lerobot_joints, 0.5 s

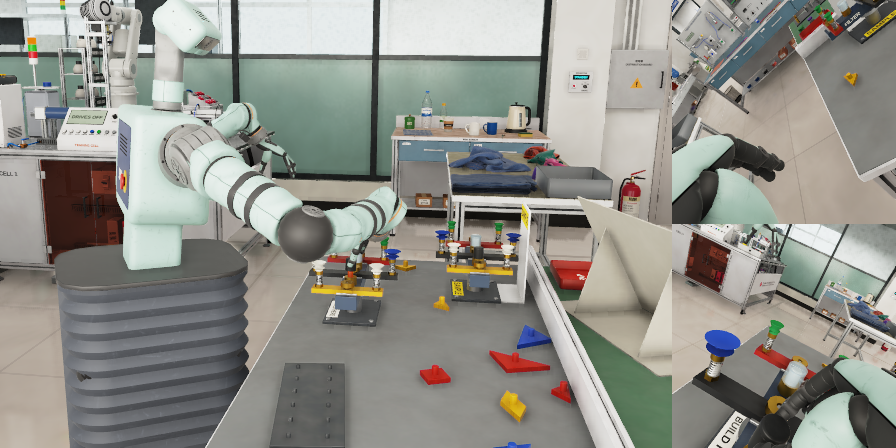R joints 30 69 -33 115 123 -63 -3, 383 -191 944, -26 30 -92, 53 84 12, 10, tips 14 24 104, 13 55 105, 5 38 53. L joints 5 63 24 122 101 -105 45, 400 412 1038, 0 0 -100, -98 17 0, 81, tips 13 10 103, 18 -89 104, 3 -90 105. Torso joints 276. Base. Camera -225 -1564 1382, 37 90 -23, 92 -38 1
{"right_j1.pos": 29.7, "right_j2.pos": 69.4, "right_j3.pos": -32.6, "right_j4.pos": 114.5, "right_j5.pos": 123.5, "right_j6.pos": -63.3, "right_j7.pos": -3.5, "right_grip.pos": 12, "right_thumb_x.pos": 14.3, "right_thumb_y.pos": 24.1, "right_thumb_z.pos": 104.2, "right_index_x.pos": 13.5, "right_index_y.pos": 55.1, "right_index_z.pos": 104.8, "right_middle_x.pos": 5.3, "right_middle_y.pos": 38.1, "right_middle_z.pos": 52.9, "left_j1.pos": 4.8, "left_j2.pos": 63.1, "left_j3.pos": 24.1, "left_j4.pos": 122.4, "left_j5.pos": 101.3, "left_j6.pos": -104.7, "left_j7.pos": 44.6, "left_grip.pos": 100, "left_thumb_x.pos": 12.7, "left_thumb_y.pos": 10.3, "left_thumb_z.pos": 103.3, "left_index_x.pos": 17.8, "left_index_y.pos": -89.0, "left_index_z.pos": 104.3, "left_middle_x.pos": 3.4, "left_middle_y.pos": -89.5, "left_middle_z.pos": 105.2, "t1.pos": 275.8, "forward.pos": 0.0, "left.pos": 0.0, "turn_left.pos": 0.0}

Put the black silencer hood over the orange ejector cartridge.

{"right_j1.pos": 28.8, "right_j2.pos": 68.2, "right_j3.pos": -33.2, "right_j4.pos": 113.4, "right_j5.pos": 122.3, "right_j6.pos": -62.8, "right_j7.pos": -4.8, "right_grip.pos": 0, "right_thumb_x.pos": 14.8, "right_thumb_y.pos": 36.2, "right_thumb_z.pos": 100.9, "right_index_x.pos": 15.0, "right_index_y.pos": 42.7, "right_index_z.pos": 101.0, "right_middle_x.pos": 5.3, "right_middle_y.pos": 38.2, "right_middle_z.pos": 52.8, "left_j1.pos": 4.8, "left_j2.pos": 63.1, "left_j3.pos": 24.1, "left_j4.pos": 122.4, "left_j5.pos": 101.3, "left_j6.pos": -104.7, "left_j7.pos": 44.6, "left_grip.pos": 100, "left_thumb_x.pos": 12.7, "left_thumb_y.pos": 10.3, "left_thumb_z.pos": 103.3, "left_index_x.pos": 17.8, "left_index_y.pos": -89.0, "left_index_z.pos": 104.3, "left_middle_x.pos": 3.4, "left_middle_y.pos": -89.5, "left_middle_z.pos": 105.3, "t1.pos": 275.8, "forward.pos": 0.1, "left.pos": -0.2, "turn_left.pos": 0.0}
